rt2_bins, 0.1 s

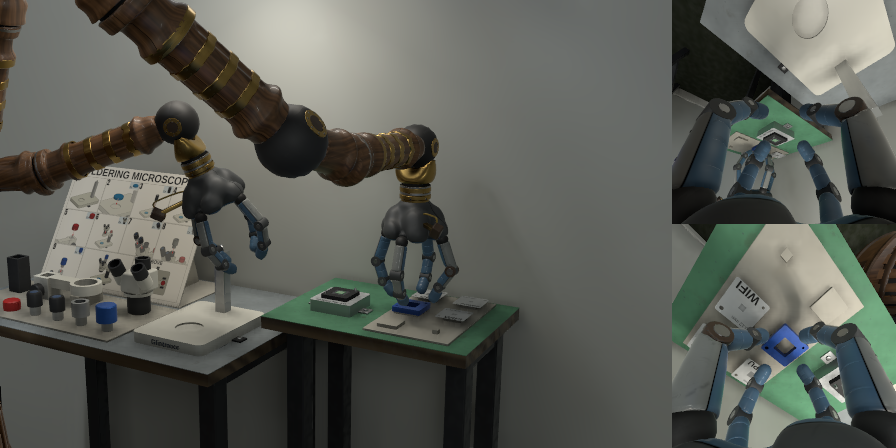R 757 4 847, 0 0 -100, -62 79 0, 65, tips 0 -43 179, 43 0 179, 0 42 179, -42 0 179. L 458 150 913, 40 -10 -91, -54 78 -32, 67, tips 0 44 178, 43 0 179, 0 -43 178, -43 0 179. Base. Camera -46 -1471 1367, 39 89 -23, 92 -40 1

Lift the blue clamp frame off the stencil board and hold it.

0 128 128 128 128 128 128 168 128 128 128 128 128 128 128 128 128 128 128 128 128 128 128 128 128 128 167 128 128 128 128 128 128 128 128 128 128 128 128 128 128 128
